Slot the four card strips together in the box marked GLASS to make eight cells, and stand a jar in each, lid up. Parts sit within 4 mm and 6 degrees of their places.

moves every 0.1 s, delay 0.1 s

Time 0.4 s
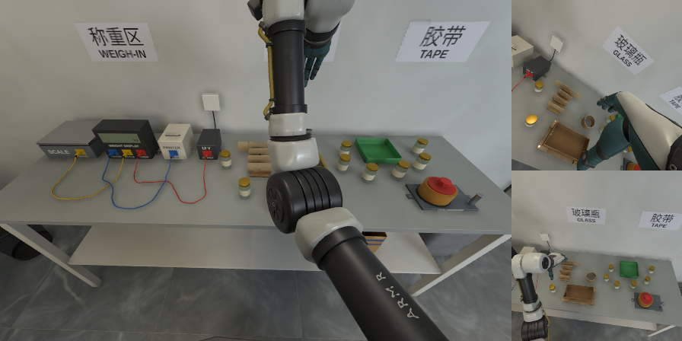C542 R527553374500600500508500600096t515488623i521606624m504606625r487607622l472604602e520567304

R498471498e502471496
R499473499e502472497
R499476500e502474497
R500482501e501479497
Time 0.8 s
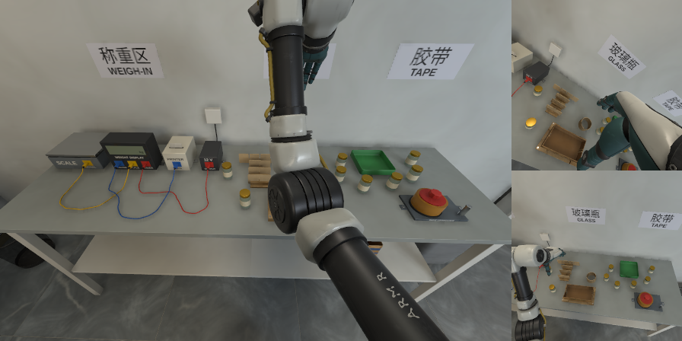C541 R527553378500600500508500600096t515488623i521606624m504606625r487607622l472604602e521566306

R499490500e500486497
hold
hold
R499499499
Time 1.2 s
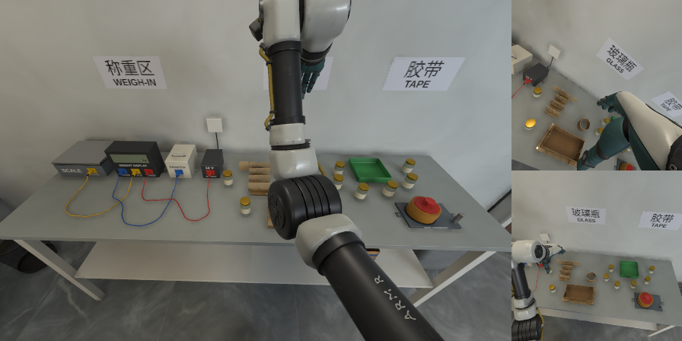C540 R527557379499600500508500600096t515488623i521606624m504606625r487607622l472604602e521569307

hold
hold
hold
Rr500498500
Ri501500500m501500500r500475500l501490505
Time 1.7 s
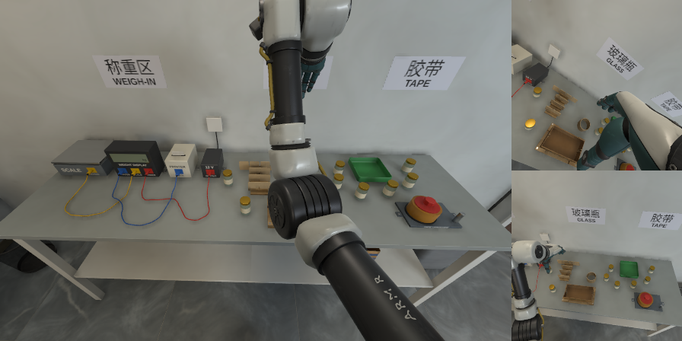C540 R527556379499600500508500600096t515488623i521606624m504606625r487606622l472604602e521569307

Ri502500500m502500500r501445484l504460505
Ri502500500r502442458l507438483
Rr502463446l506449456
Rr501488463l503477457
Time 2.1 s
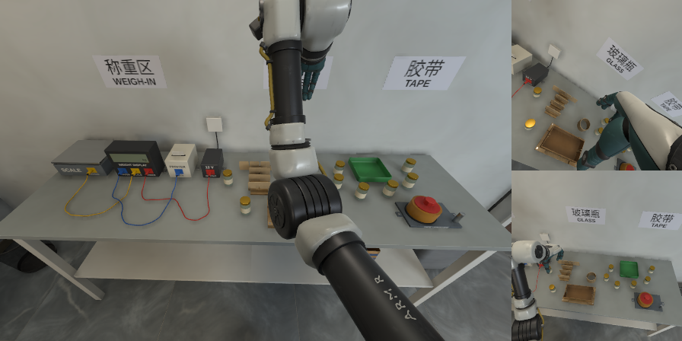C540 R527556379499600500508500600096t515488623i523605624m506606625r489544592l477549597e521569307

Rl500498475
Rr500501497l500501494
Rr501501499l501500498
Rl501500498 B505501505
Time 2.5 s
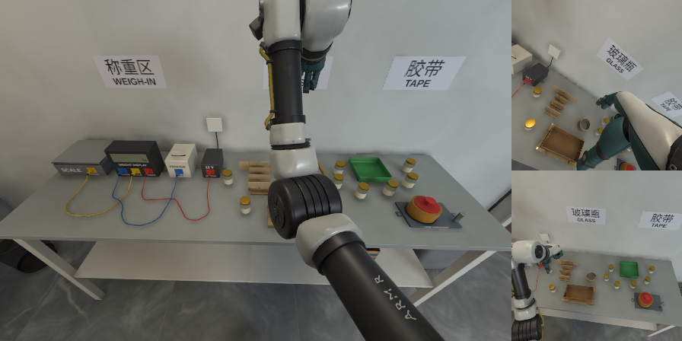C540 R527556379499600500508500600096t515488623i523606624m506606625r490540567l479538562e521569307

B512503513
B520505522
B528506529
B534508535
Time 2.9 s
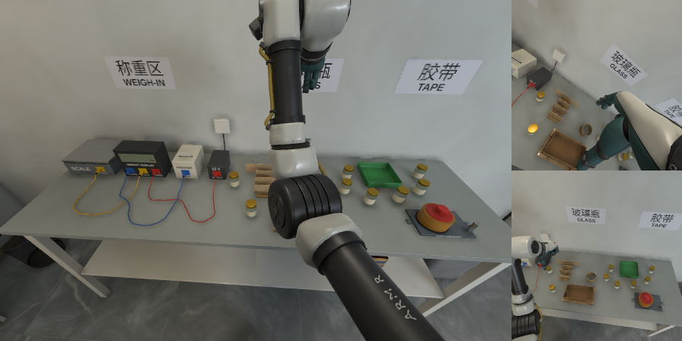C540 R527555380499600501508499600096t515488623i523606624m506606625r491541566l479538560e522569307

B539509540
B542511544
B543511546
B543511547
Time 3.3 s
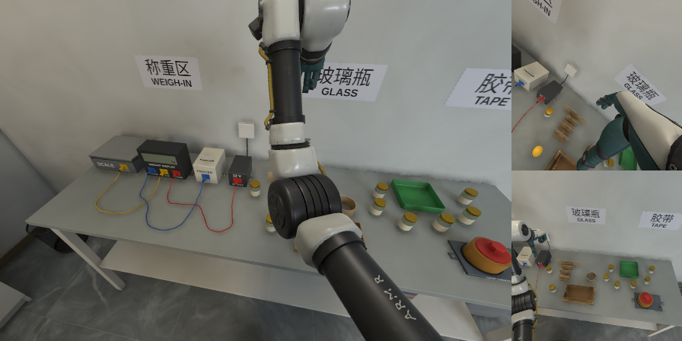C540 R527556380499600500508500600096t515488623i523606624m506606625r491541566l479538560e522569304

B541510545
R499498497500500500500 B539510541
B535509537
B528507530
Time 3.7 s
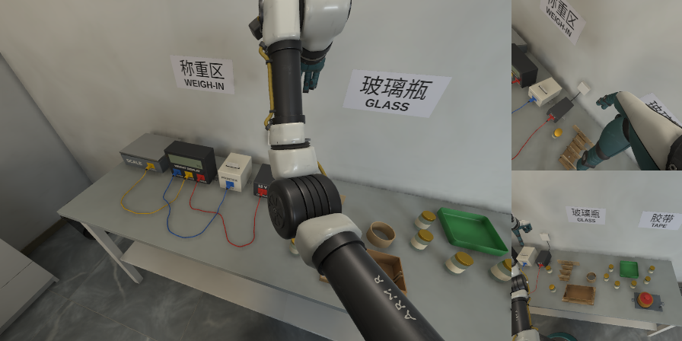C540 R527556379499600500508500600096t515488623i523606624m506606625r491541566l479538560e521569306

R499497497 B521505523
B514503515
B506501507
hold
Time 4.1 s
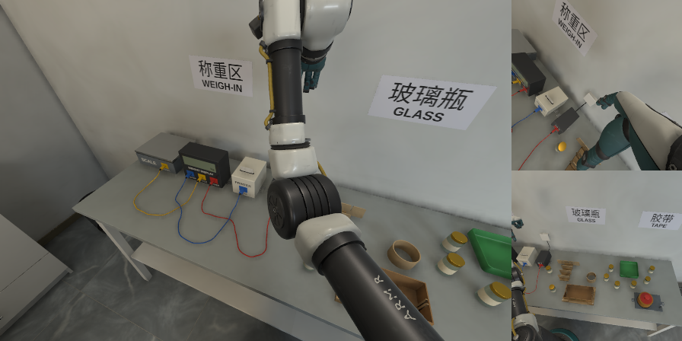C540 R527556378500600500508500600096t515488623i523606624m506606625r491541566l479538560e522569305

hold
hold
hold
hold
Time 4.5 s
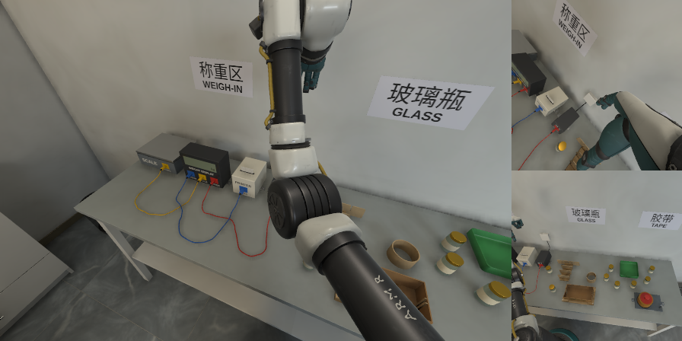C540 R527556379499600500508500600096t515488623i523606624m506606625r491541566l479538560e521569307

hold
hold
hold
hold
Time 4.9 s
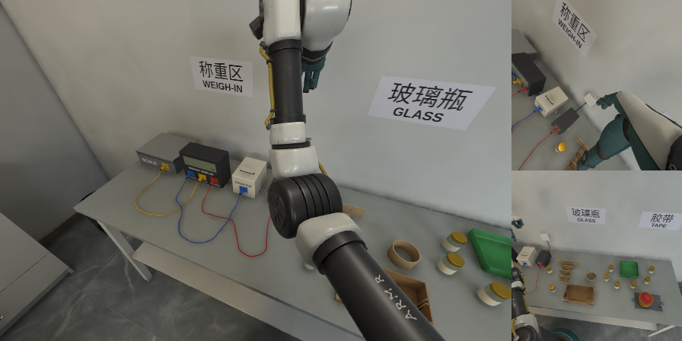C540 R527556379499600500508500600096t515488623i523606624m506606625r491541566l479538560e521569307

hold
R509499501t500504501i500494501m500495500
R521499503500501500500t500512501i500485501m500488500
R539498507501503500500i500486501m500488500
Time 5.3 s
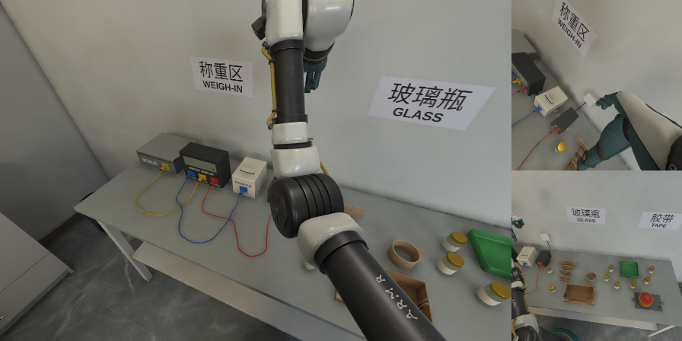C540 R530556380500600500508500600096t515490624i523601625m506603625r491541566l479538560e522569307

R552498509501503499500t500513500i501489500m500488500
R560498510501503499500t500512500i501489500m500488500
R563498511501504499500t500513500i500489500m500488500
R563498511501504500500t500513500i500489500m500488500
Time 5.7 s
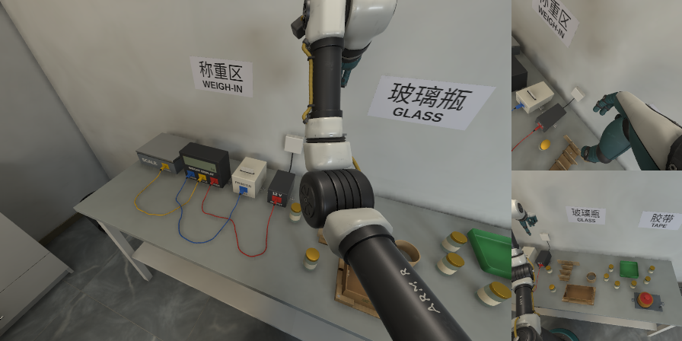C540 R553556384500600501513499599059t515509624i524582626m506585625r491541566l479538560e539568310

R561500511502504500500t500511500i500488500m500488500
R555512509502504499500t500510500i500492500m501488500
R546527508501504499500t500509500i500494500m501495500
R533545505501503499500t500502500i500497500m500495500
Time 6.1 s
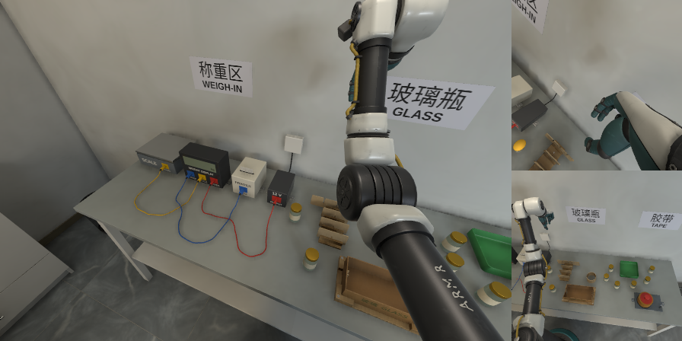C540 R575561388501600502518498598034t515522624i524571626m507571625r491541566l479538560e553569311

R522555503501503499500t500503500
R513561502502504499500t500503499i500497499m500497499l500501499
R509561501502504499500t501512497i499493498m500494498r499500497l500500498
R506563500501504499500t500501500i499500500m501500500r499500500l500500499
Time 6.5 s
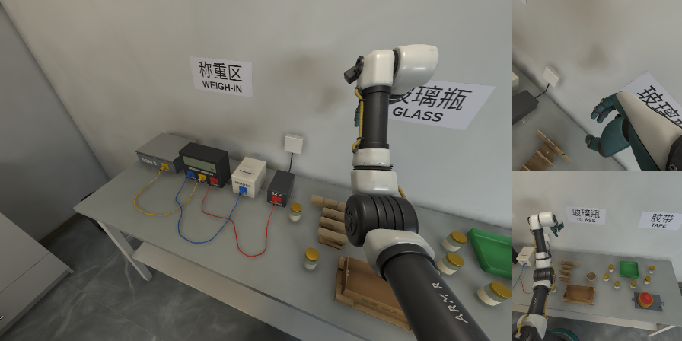C540 R583585390502600504523496597024t515528623i524566625m506567624r490541566l479539559e557586305

R505563499501504499500i500502501m500502501
R503564499501504500500m500503501r500500501l500500501
R503564499501504500500
R502564500501504499500
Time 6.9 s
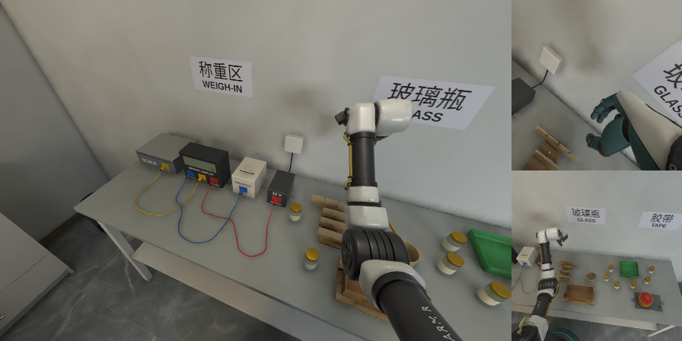C540 R585610390502600505528495596027t515526624i524568626m507568625r490540566l479539560e557602298

R501563500501503499500
R499563499501503499500
R500563499501504499500
R500562499501504499500
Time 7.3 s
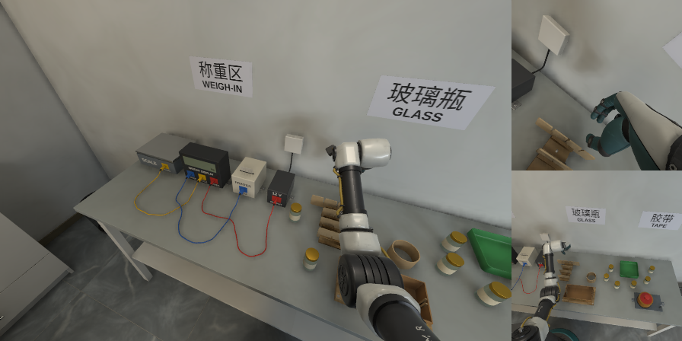C540 R586636390504600505532494594028t515526624i524568626m507568625r490540566l478539560e556611291

R499556499502503499500
R499544498
R499530498501501500500
R499513499
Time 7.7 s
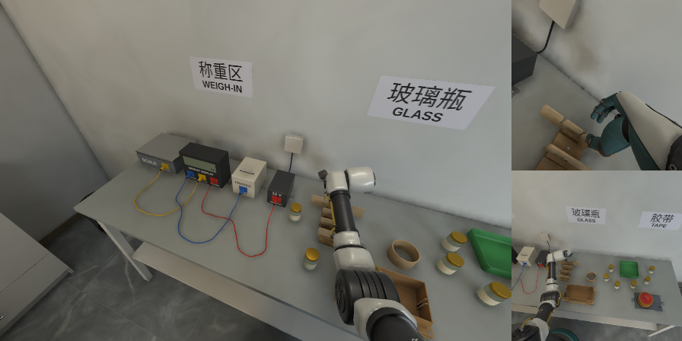C540 R586655390504600507535492593028t515526624i524568626m507568625r490540566l478539560e555615287

hold
hold
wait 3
R498496499
hold
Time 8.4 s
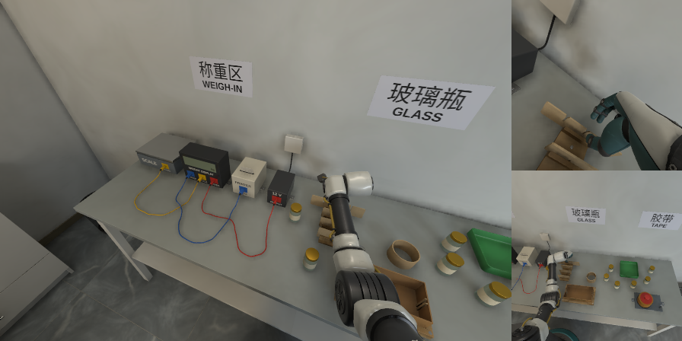C540 R586656390504600507535492593028t515526624i524568626m507568625r490540566l478539560e554616287

hold
R499498499
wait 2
R500505499t500505500i500494500m500495500
R501512499
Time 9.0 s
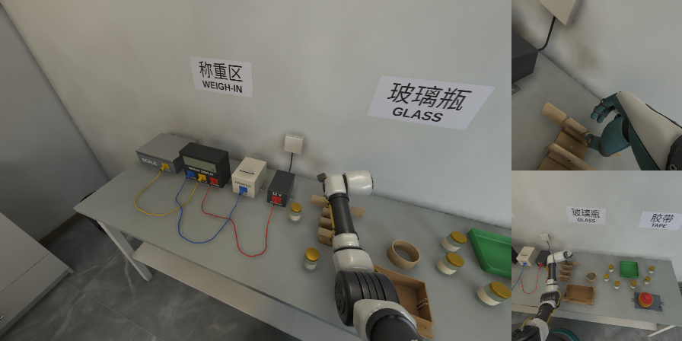C540 R586656390504600507535492593026t515527624i524567626m507567625r490540566l478539560e554616287

R501517499i500494500m500495500
R500516499t500504500i500494500m500495500
R500513499i500494500m500495500
R499510499t500504500i500493499m500495500
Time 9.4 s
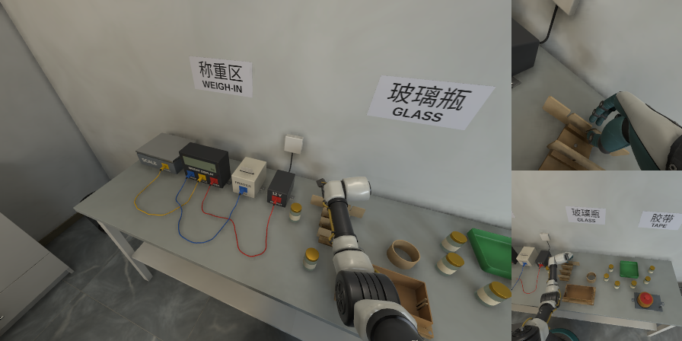C540 R586663390504600507535492593014t515532624i524559626m507561625r490540566l478539560e555616287

Rt500504500i500493499m500495500
R499500499t500504500i500494500m500495500
Rt500504500m500495500
Rt500504500m500495500
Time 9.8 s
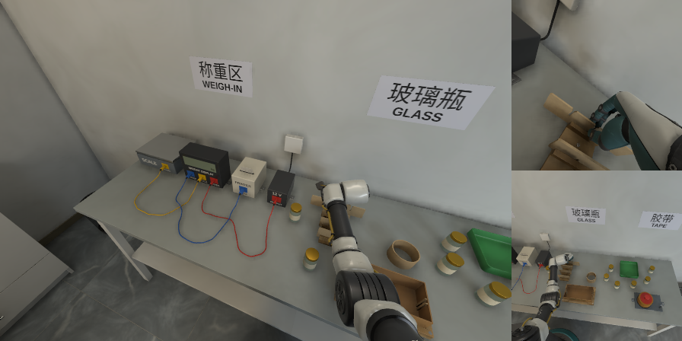C540 R586665390504600507535492593003t515536624i524552626m507555626r490540566l478539560e555616287

Rt500503499i499497499m500499499
Rt500508497i498494498m499498498r500500498l501501498
Rt501513495i498492497m499496497r500500497
Ri498492496r500500497l501500497
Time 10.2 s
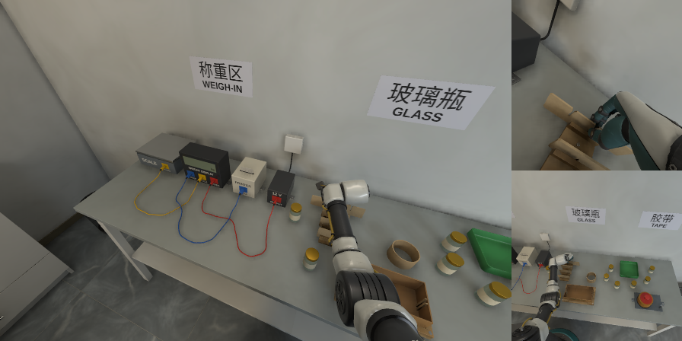C540 R586665390504600507535492593000t515538624i524552626m506552624r490541564l479540558e555616287

Rt501513495i498491496m500495497r500500497l501500497
Rm500495498r500500497
R499498499t501513496r500500497l500500498
Rr500500497l500500498
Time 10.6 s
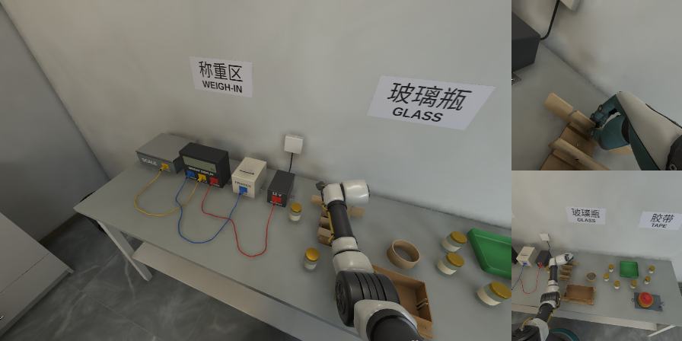C540 R586665390504600507535492593000t515538624i525551626m506552624r490540561l479540555e555616287

hold
Ri497492498l501499500
Rr500501499
hold
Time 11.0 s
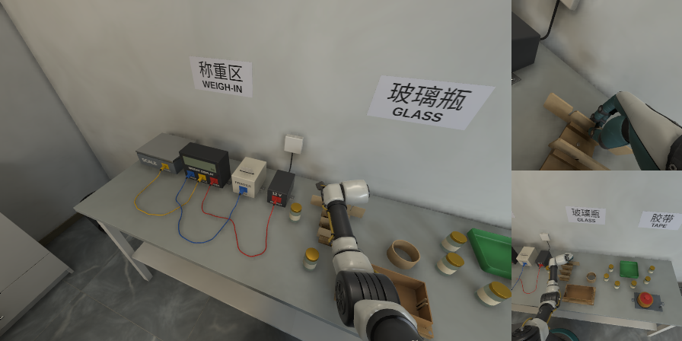C540 R586665390504600507535492593000t515538624i524552626m506552625r490540559l479539554e555616287

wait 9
R499499499
hold
hold
R499488499
R499476499
R499457499
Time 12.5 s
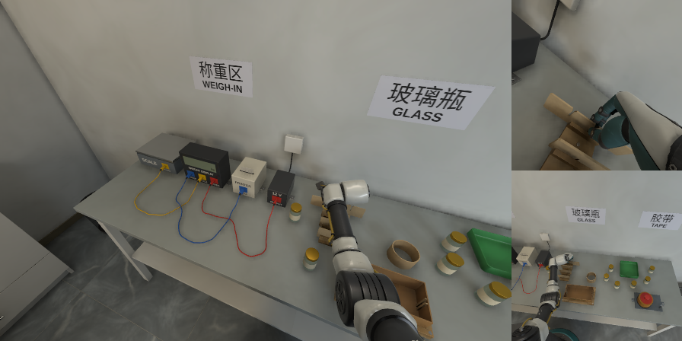C540 R586663390504600507536492593000t515538624i524551626m506552625r490541559l479539554e555616287

R498446496500503499500
R493449480500513500500
R487463460499524500500
R483481444499529500500
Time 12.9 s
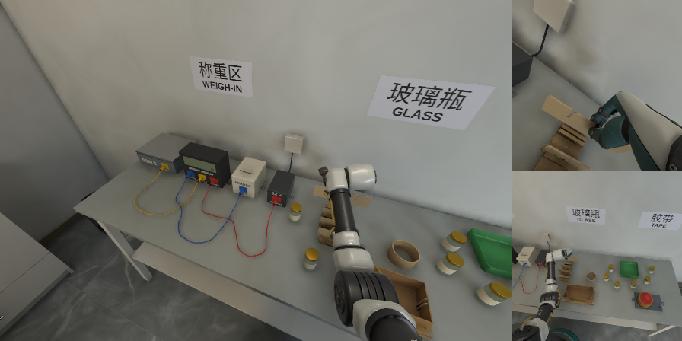C540 R585645385505600506545492589000t515538624i524551626m506552625r490541559l479539554e550619284

R483491438500527500500
R487498435500522500500
R492499433499518500500
R499500433499511500500
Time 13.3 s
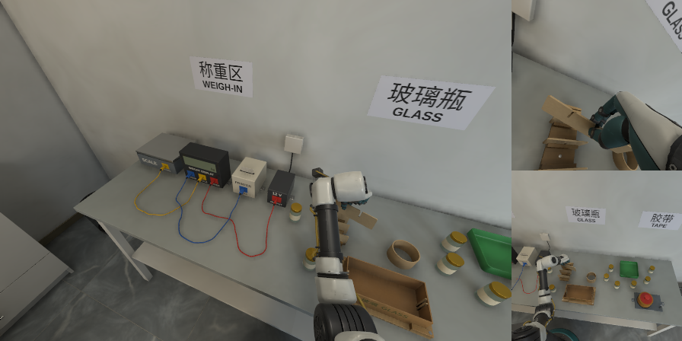C540 R580642362507600505572491569000t515538624i524551626m506552625r490541559l479539554e540629270

R505500433499504500500
R515500435499495500500
R523500439499489500500
R526500449499486499500
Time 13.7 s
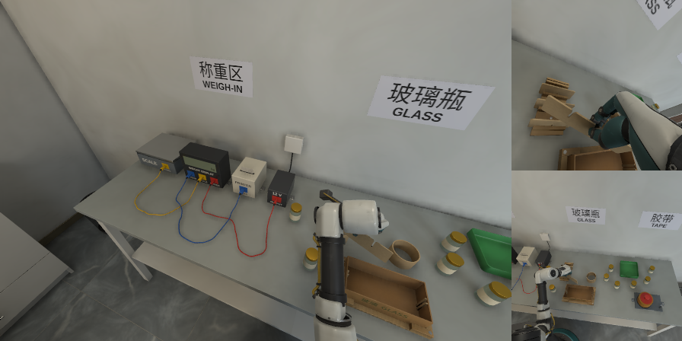C540 R582642339507600505575492565000t515538624i524551626m506552625r490541559l479539554e540636255

R524499459499485499500
R522498466499484500500
R518499474500486500500
R512501481500489500500
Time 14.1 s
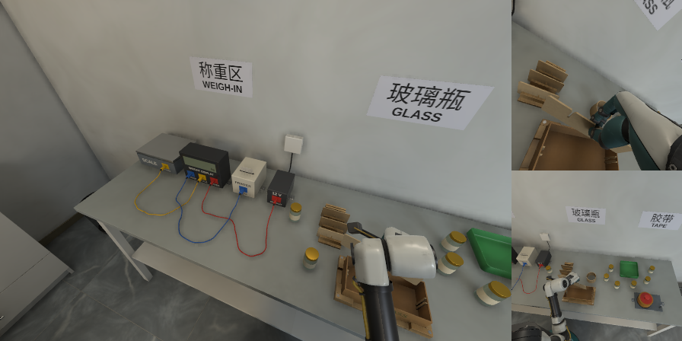C540 R593642321506600505558492581000t515538624i524551626m506552625r490541559l479539554e571637228

R508503487500492500500
R507503489500492500500
R508503489500492500500
R509503488500492500500
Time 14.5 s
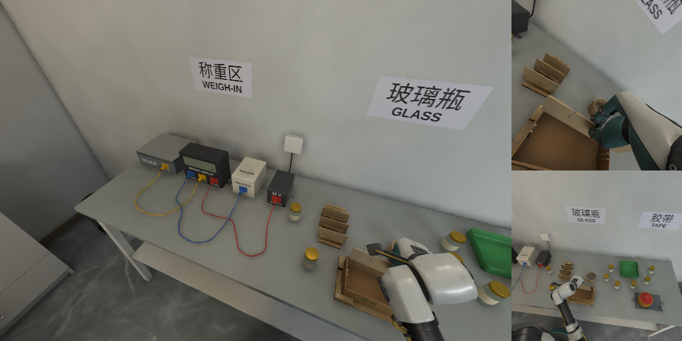C540 R596643315506600506548492587000t515538624i524551626m506552625r490541559l479539554e591626215

R509503488500493500500
R505506490500493500500
R502512494500493500500
R499515498500495501500
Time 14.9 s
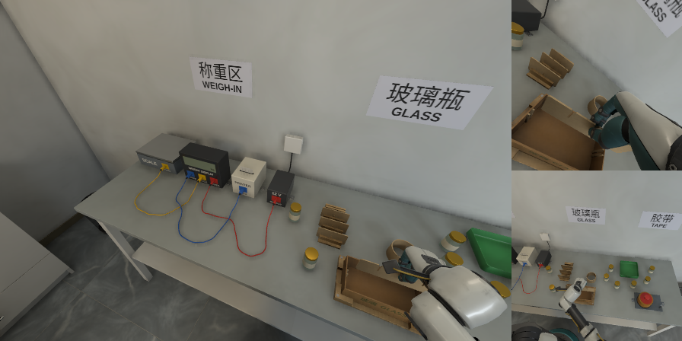C540 R599646311505600507539492592000t515538624i524551626m506552625r490541559l479539554e609606207

hold
R498503501
hold
hold
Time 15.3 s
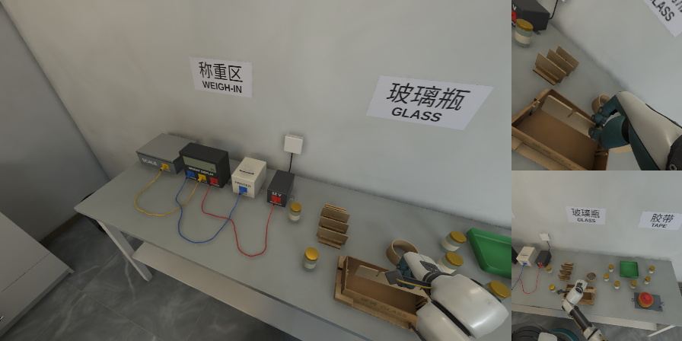C540 R600649310504600507536492593000t515538624i524551626m506552625r490541559l479539554e609606206

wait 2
R499499502
R498499503
R498500503
hold
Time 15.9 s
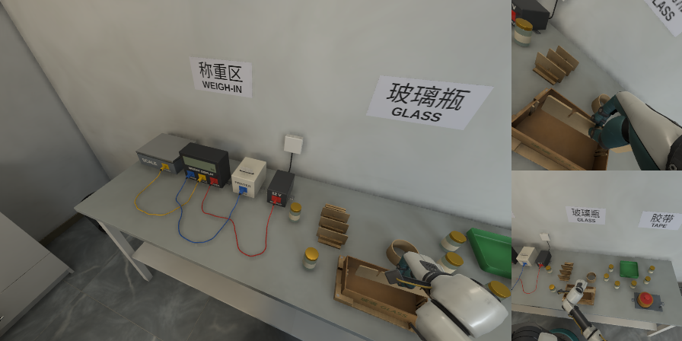C540 R600649310504600507536492593000t515538624i524551626m506552625r490541559l479539554e609606206

hold
hold
R494499503500502497500
R489499504500504495500
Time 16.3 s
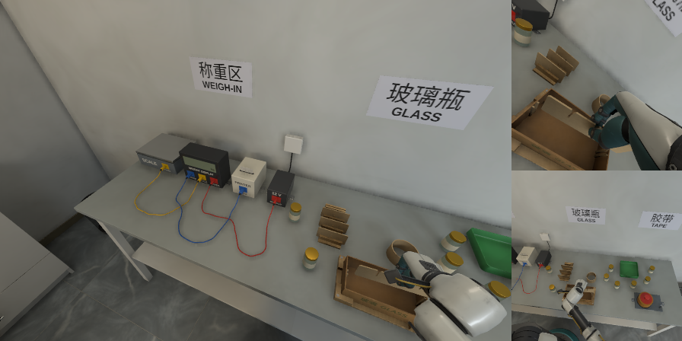C540 R599650311506600507537491593000t515538624i524551626m506552625r490541559l479539554e604612206

R485499505500505495500
R490499503
R496501502
R499503501500501499500
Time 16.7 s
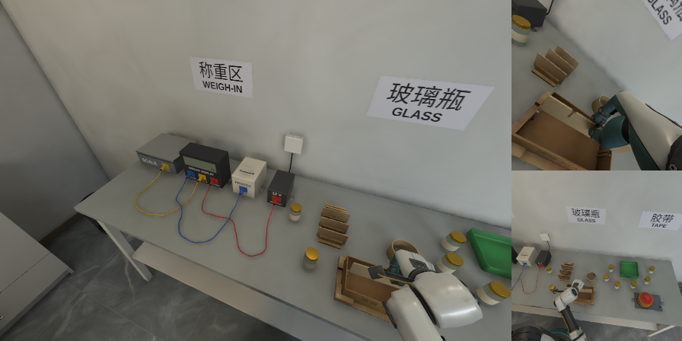C540 R596650312510599507540490591000t515538624i524551626m506552625r490541559l479539554e588627209

R498506501499500498500
R496508501
R496507502
R496505502
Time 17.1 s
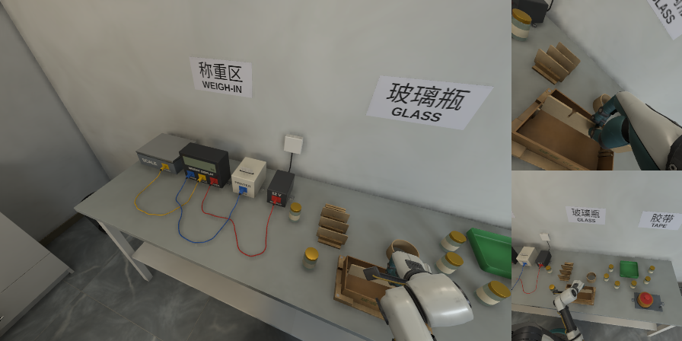C540 R595653312512599506540490591000t515538624i524551626m506552625r490541559l479539554e580630210

R497502502501501501500
R499502500501501503500
R501504499502500504500
R502507499502500504500
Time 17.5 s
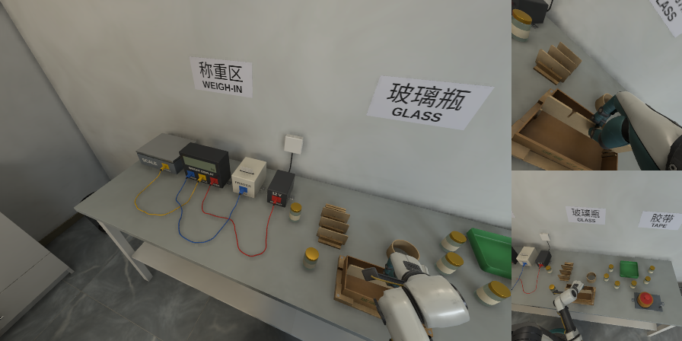C540 R595654312509599507541490591000t515538624i524551626m506552625r490541559l479539554e582629209

R501510499501500504500
R500513500501500502500
R499515501
R499517501
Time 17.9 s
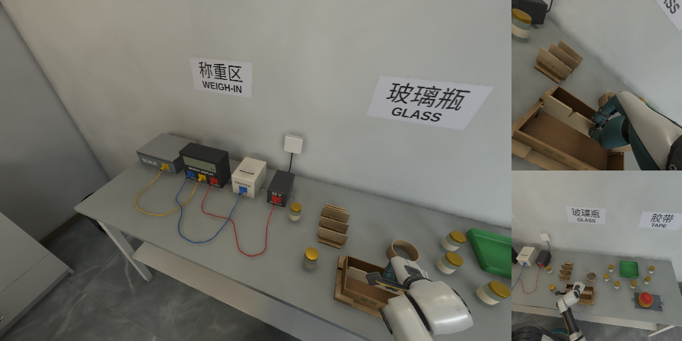C540 R596660312506599509541490590000t515538624i524551626m506552625r490541559l479539554e583628207

R499516501
R499515500
R499510500
R499505500
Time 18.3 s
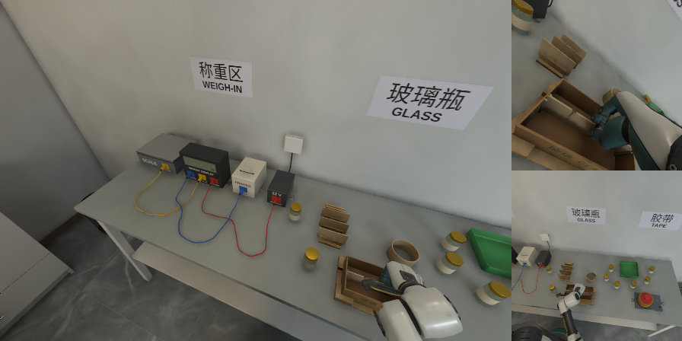C540 R596665312506599509541490590000t515538624i524551626m506552625r490541559l479539554e580630206

hold
hold
Rt501509497i499495498m500497498
R500501501t500502500i500499500m500499500
Rt500498500i500502500m500501500
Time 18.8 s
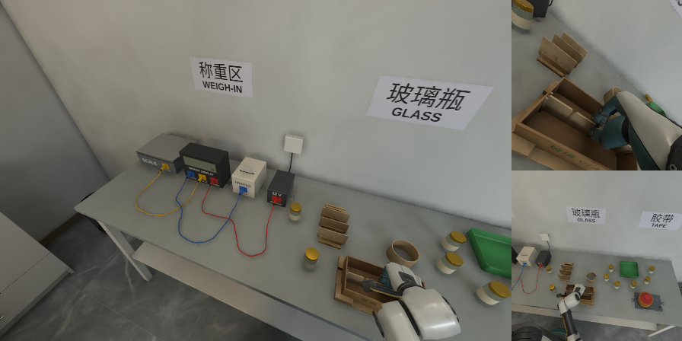C540 R596666312506599509541490590000t515538624i524551626m506552625r490541559l479539554e579630206

R499500501t500496500i499504500m500504500
R499498500t500494500i500508500m500507500r500500501l500500501
R499494501t500486500i500518499m500515500r500499503l500500502
R499486501t500491500i500514500r500498503
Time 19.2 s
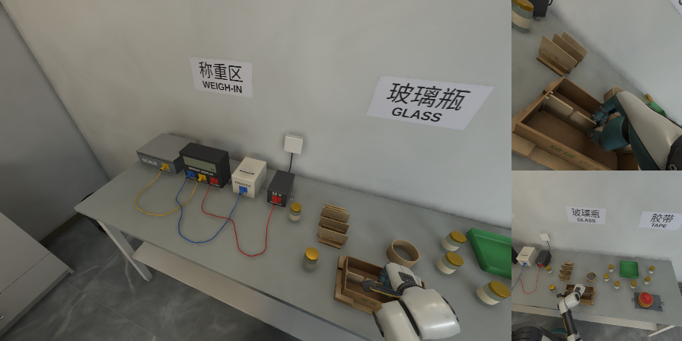C540 R596666312506599509541490590007t515534624i523555626m507556625r490541559l479539554e579630206

R498476502r500498503l500500502
R497462508i500501500r500500502l500500502
R495453517499499500500r500500502
R491461535499498500500r500500502l500500502
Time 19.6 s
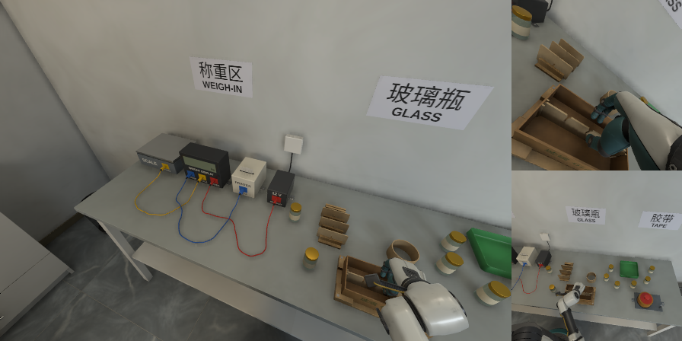C540 R595656314506599509541489590029t515525624i523568626m507568625r490539563l479538557e584629211

R486477551499498500500r500500502
R482491563499498501500
R480496566499498500500r500501501l500501501
R481498566499498500500
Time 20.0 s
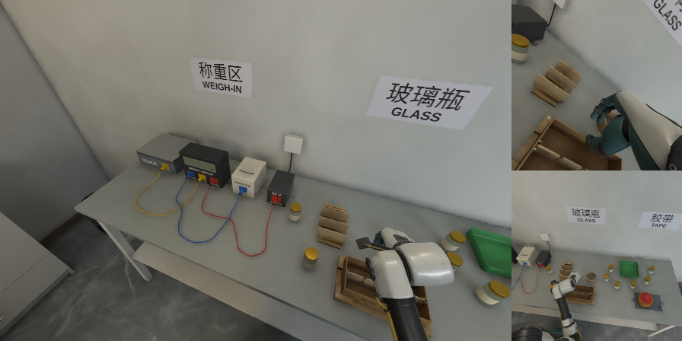C540 R591648334504600508539491592029t515525624i523568625m506569625r490539565l478538559e566637241

R482499564499498500500r500501501
R483503561500498500500
R484509556500498499500
R489516536
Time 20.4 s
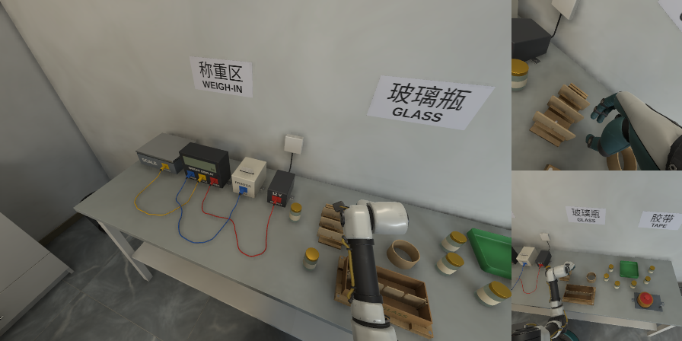C540 R585648355504600506536493593029t515525624i523568625m507569625r491540566l478539560e556634259

R495519515
R500515500
hold
R500500498
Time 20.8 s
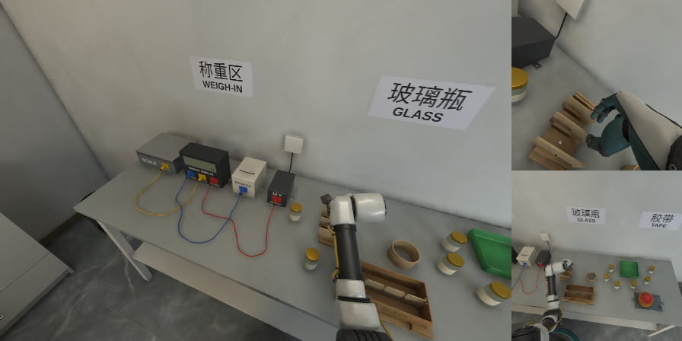C540 R582655365505600505535493593029t515525624i523568625m507569625r491540566l478539560e553631265

hold
R499499500
R499502500t500505500i500495500m500496500
R500508500
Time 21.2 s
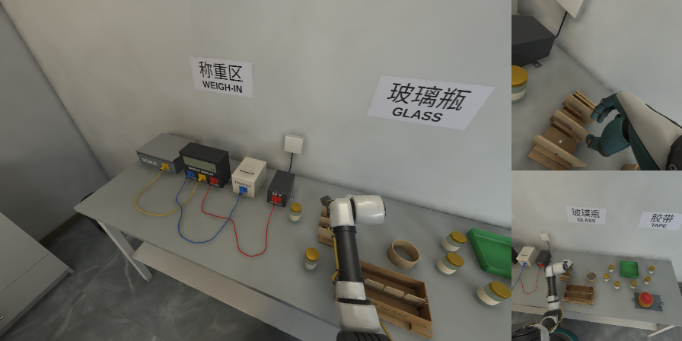C540 R582655365505600506536493593028t515525624i523568625m507568625r491540566l478539560e552632265

R500515499501500500500t500505500i500495500m500496500
R499518499t500504500i500494500m500496500
R499517498t500504500i500495500m500496500
R499513499t500504500i500494500m500496500
